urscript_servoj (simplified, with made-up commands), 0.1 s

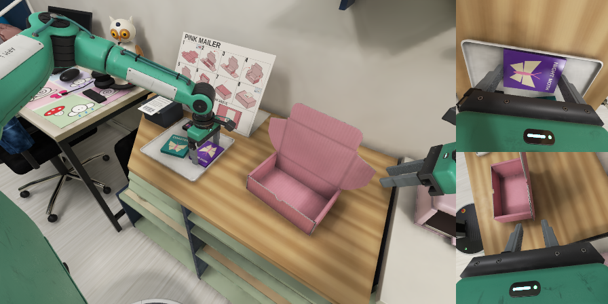R joints 79 48 -73 78 115 -77 -60, 691 -244 182, 2 63 -78, 100 -5 -2, 36. L joints 97 43 -118 98 92 -66 -31, 593 247 19, 0 0 -100, -100 -8 0, 104. Torso joints 532. Base. Camera 201 -178 575, 55 46 -70, 65 -76 1
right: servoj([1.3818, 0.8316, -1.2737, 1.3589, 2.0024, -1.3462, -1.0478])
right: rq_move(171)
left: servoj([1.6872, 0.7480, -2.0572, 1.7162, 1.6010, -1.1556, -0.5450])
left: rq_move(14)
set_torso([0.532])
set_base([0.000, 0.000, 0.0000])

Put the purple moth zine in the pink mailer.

right: servoj([1.3861, 0.8331, -1.2722, 1.3605, 2.0042, -1.3500, -1.0449])
left: servoj([1.7428, 0.7423, -2.0647, 1.7364, 1.6410, -1.1799, -0.5025])
left: rq_move(37)
set_torso([0.528])
set_base([0.000, 0.000, 0.0003])
